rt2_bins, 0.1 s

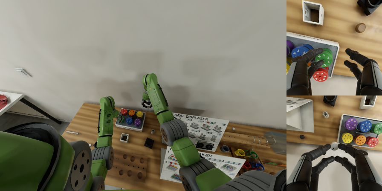R 545 42 247, -2 -1 -100, -13 99 0, 17, tips 18 -16 147, 18 17 147, -18 8 143, -18 -6 143. L 431 303 123, 0 0 -100, -15 99 -1, 57, tips 19 36 146, 18 -36 146, -18 -37 146, -18 36 146. Base. Camera 110 13 883, 63 10 -77, 16 -99 0

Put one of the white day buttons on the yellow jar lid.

0 129 141 115 128 128 137 251 128 128 128 128 128 128 128 128 128 128 128 128 117 140 129 128 129 142 141 128 128 128 128 128 128 128 128 128 128 128 128 128 128 128
